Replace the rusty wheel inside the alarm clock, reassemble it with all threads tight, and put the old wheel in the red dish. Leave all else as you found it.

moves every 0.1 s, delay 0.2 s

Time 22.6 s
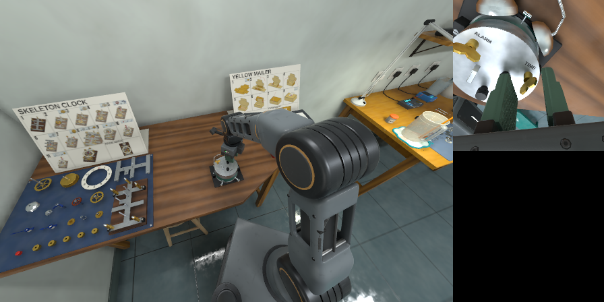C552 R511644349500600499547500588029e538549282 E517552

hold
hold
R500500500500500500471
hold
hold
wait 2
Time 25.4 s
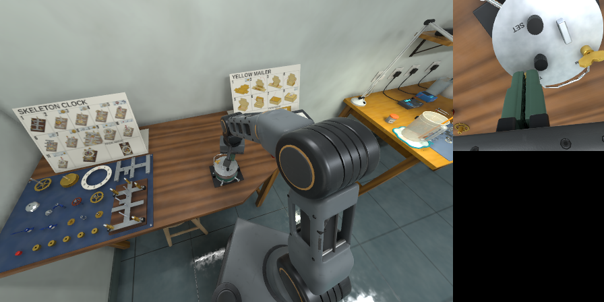C552 R511644349500600500400500492001e538549282 E517552

R501500500501438500500
R500500500501438500500
R500500500500437500500
R500500500500437500500
R500500500501437500500
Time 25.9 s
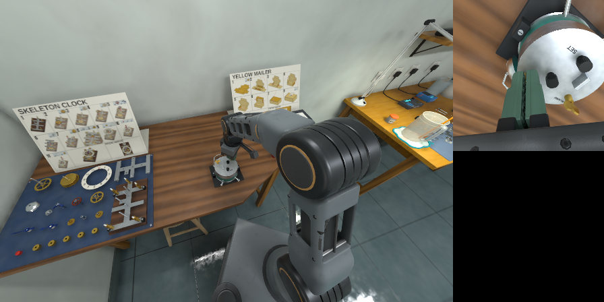C552 R511644349500600500464500407001e538549282 E517552

R501500500501438500500
R501500500501437500500
R501500500501437499500
R501500500501437499500
R501500500501437499500
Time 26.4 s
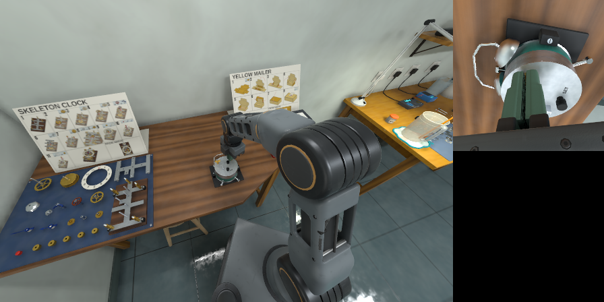C552 R511644349499600500569500427001e538549282 E517552

R500500500501442499528
R500500500501462500500
R500500500501485500500
hold
hold
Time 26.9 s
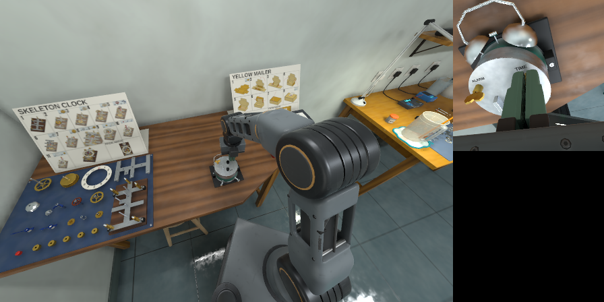C552 R511644349500600499598500518001e538549282 E517552

hold
hold
hold
R501500500500504500500
R501500500500525500500
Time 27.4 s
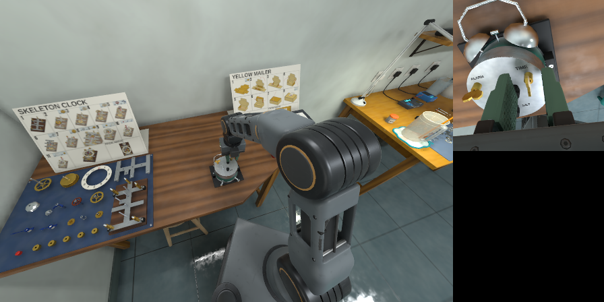C552 R511644349500600500598500520029e538549282 E517552

R500500500499548500500
R500500500499560500500
R500500501500562500500
R500500501500563500500
R500500500500563501500
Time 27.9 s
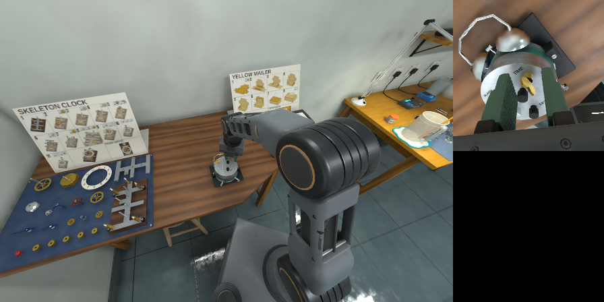C552 R511644349500600499593500464029e538549282 E517552

R500500500500563501500
R500500500500562500500
R500500500499562500500
R500500500499563500500
R500500500500563500500
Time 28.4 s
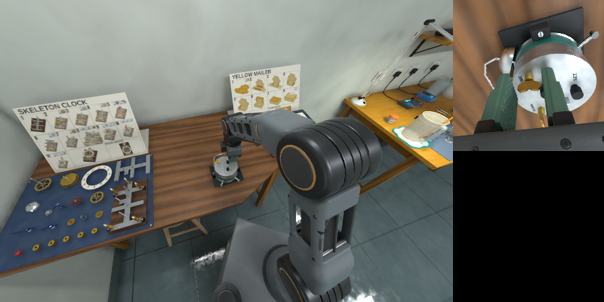C552 R511644349500600500508500400029e538549282 E517552

R500500500500558500471
R500500500500538500500
hold
hold
hold
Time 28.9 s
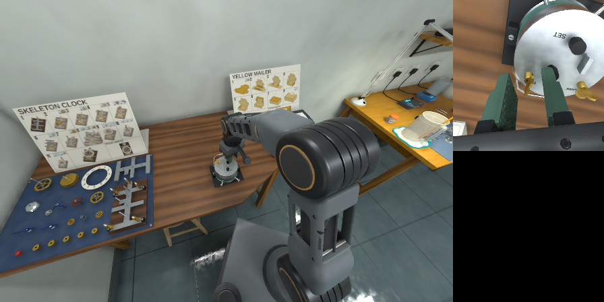C552 R511644349500600500421500439029e538549282 E517552

hold
hold
hold
R501500500500497500500
R500500500500480500500
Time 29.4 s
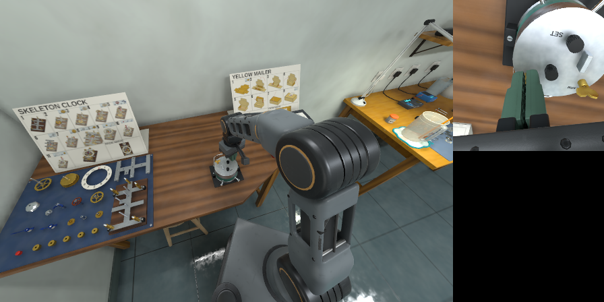C552 R511644349500600500420500440001e538549282 E517552

R500500500500461500500
R501500500500451500500
R501500500500449500500
R501500500501449500500
R501500500501449500500
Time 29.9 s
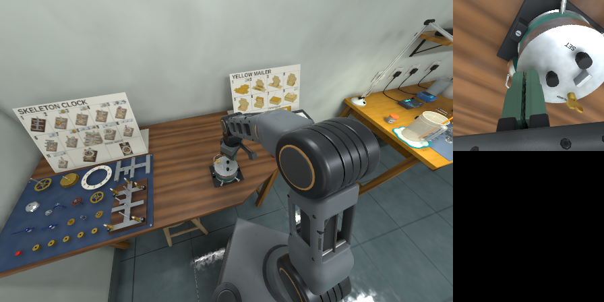C552 R511644349500600500455500411001e538549282 E517552

R501500500500449500500
R501500500500449500500
R501500500500448500500
R500499500501452500500
R500498500501469499500
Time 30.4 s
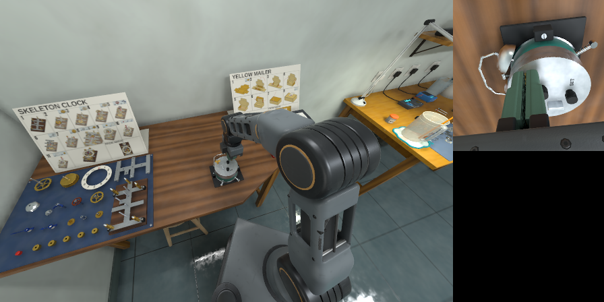C552 R511644349500600500543500410001e538549282 E517552

R500497500
R500497500500498500500
hold
hold
hold
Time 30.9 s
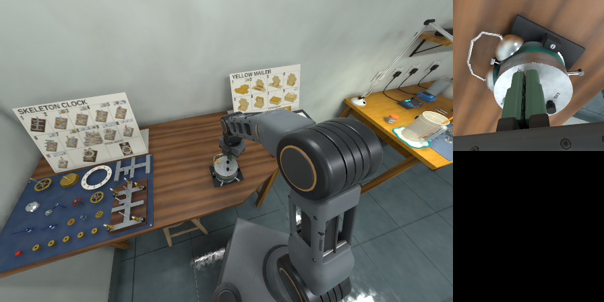C552 R511643349500600500579500439001e538548282 E517552

R501489502500507500500
R505480505500516500500
R515482517500532500500
R526494529499545500500
R531508537499553500500
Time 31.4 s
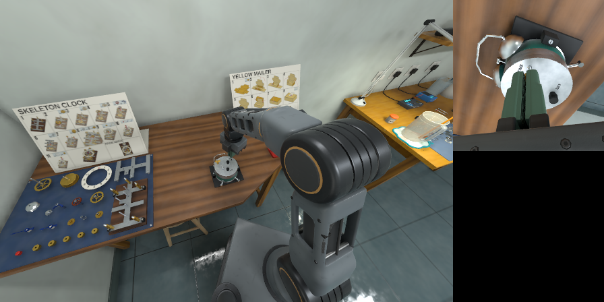C552 R512638351500600500568500427001e539548281 E517552

R532519536500554500500
R531526535501554500500
R530530534500554500500
R527531531500552500500
R523531528500548500500
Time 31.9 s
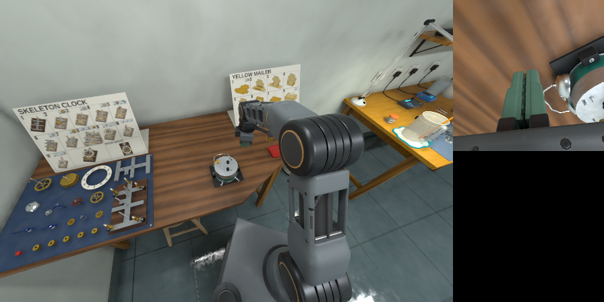C552 R528645368500600500481500402001e542554293 E517552

R518528521501540500500
R513525515501531500500
R506519507500519500500
R502515503500508500500
R500509500
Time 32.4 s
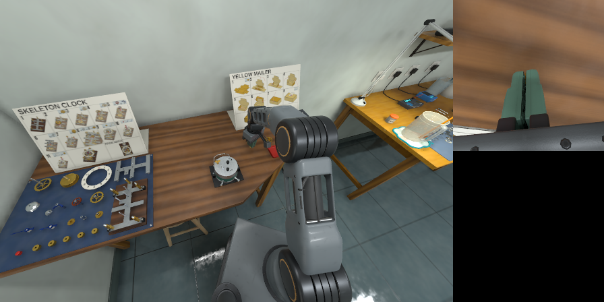C552 R538659379500600500421500439001e545565306 E517552

hold
hold
R500500500500500500500
hold
hold
hold
R500500500500500500519
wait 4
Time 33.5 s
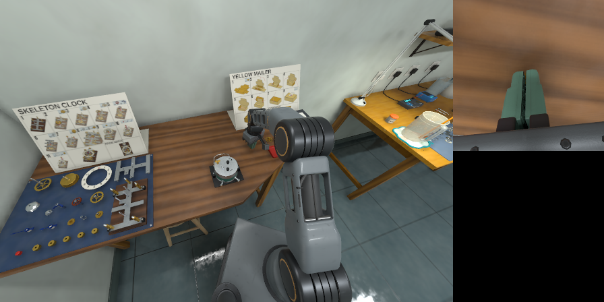C552 R538662380500600500418500442001e546567307 E517552

hold
hold
hold
R500496500500501500500
R500485499500504500500
R496472496500513500500
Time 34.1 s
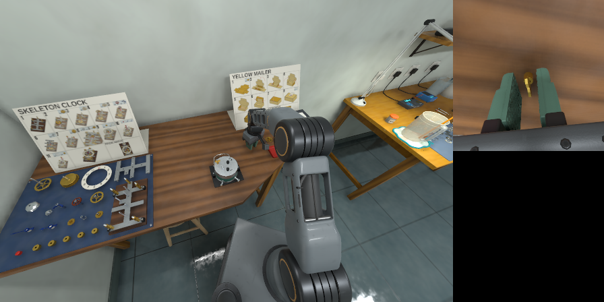C552 R538662380500600500418500442020e546567308 E517552

R486460488500529500500
R475456479500543500500
R465461470500550500500
R458470464499551501500
R454478461499551501500
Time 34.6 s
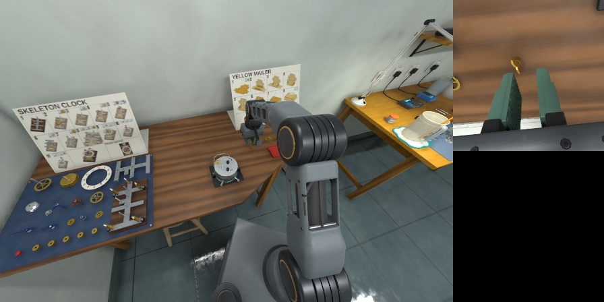C552 R534649377500600501405500468020e544559299 E517552

R453484460499551501500
R452491460499551500500
R454498462499548500500
R460505467499542501500
R470509474500534501500
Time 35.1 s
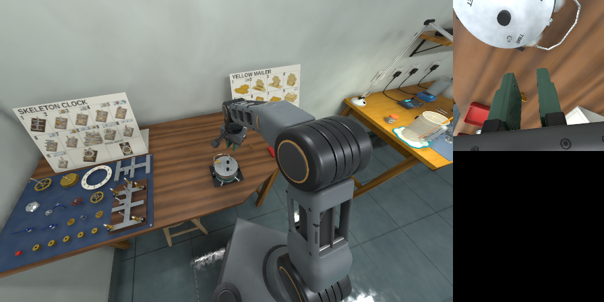C552 R509636356500600501422500563020e538550284 E517552

R482513484500524501500
R490512492499515501500
R496507497499507500500
R499502499500502500500
hold
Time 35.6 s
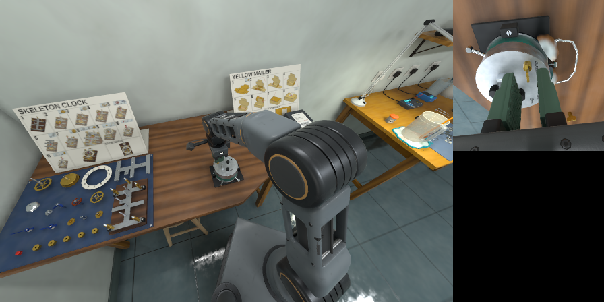C552 R496640345500600500466500594020e533549280 E517552

hold
R500504501
R500507501
R500508500
R500506500500500500480
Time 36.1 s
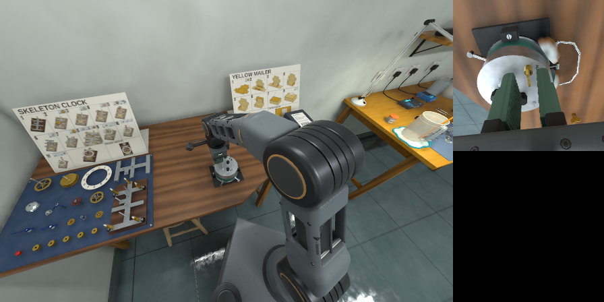C552 R495641345500600500468500595020e533549281 E517552

R500504500
hold
hold
hold
hold
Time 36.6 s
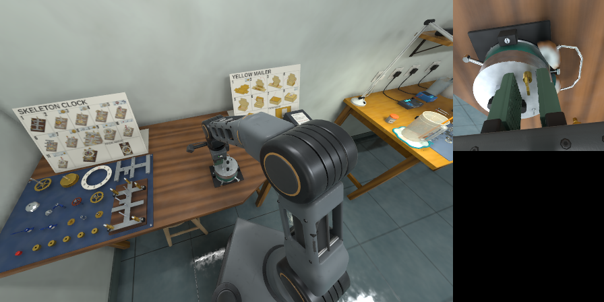C552 R495644345500600500468500595019e532550282 E517552

hold
hold
R500499500500496500500
R500499500500477500500
R500499500500455500500
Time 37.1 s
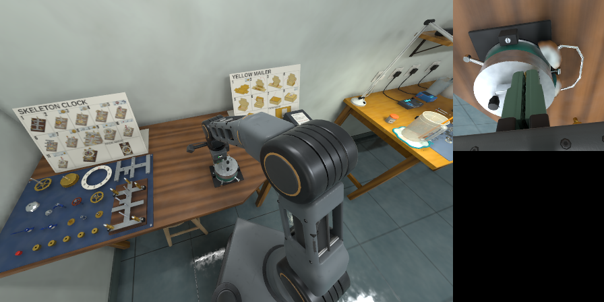C552 R495644345500600500468500595001e532550282 E517552

R500500500500443500500
R500500500500440500500
R500500500500440500500
R500500500500440500500
R500500500500440500500
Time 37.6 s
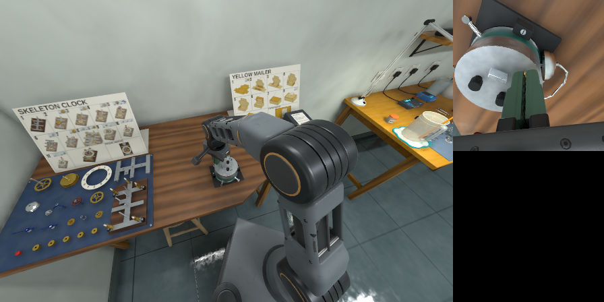C552 R495644345500600500412500548001e532550282 E517552

R500500500500440500500
R500500500501440500500
R500500500501440500500
R500500500501440500500
R501500500501440500500
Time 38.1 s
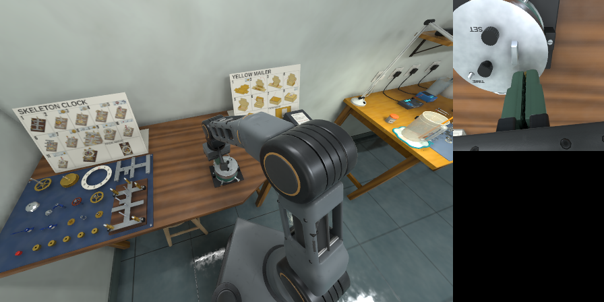C552 R495644345500600500416500445001e532550282 E517552

R501500500500440500500
R501500500500440500500
R501500500501440500500
R500500500501440500500
R500500501500440500500
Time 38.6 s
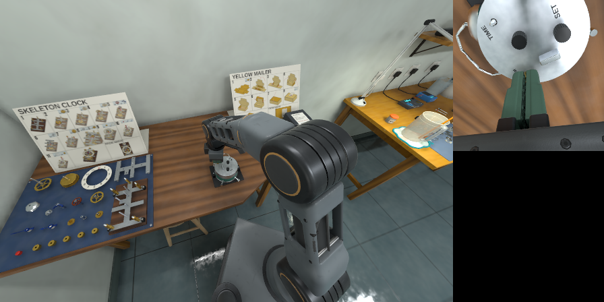C552 R495644345500600499509499400001e532550282 E517552

R500500501500440500500
R500500501501440500500
R500500501501440500500
R500500501501440500500
R500500501501444500528
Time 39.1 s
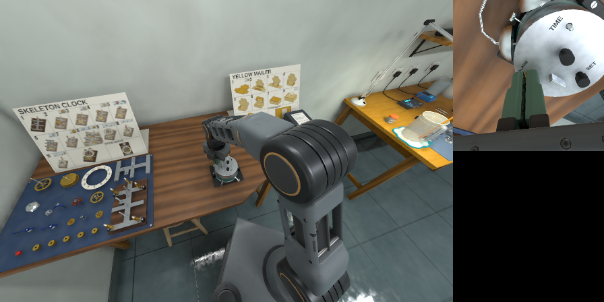C552 R495644345500600500592500460001e532550282 E517552

R500500501501464500500
R500500501501486500500
hold
hold
hold
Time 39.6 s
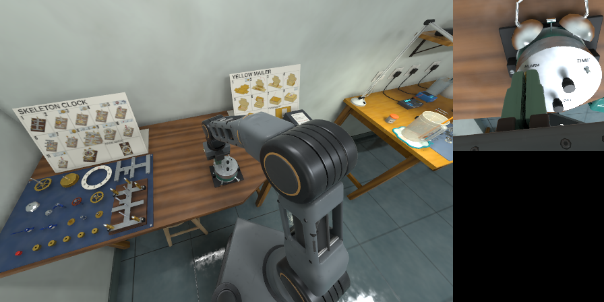C552 R495644345500600500594500534006e532550282 E517552

R500500500500500500500
hold
R500500500500504500500
R500500500500525500500
R500500500500548500500
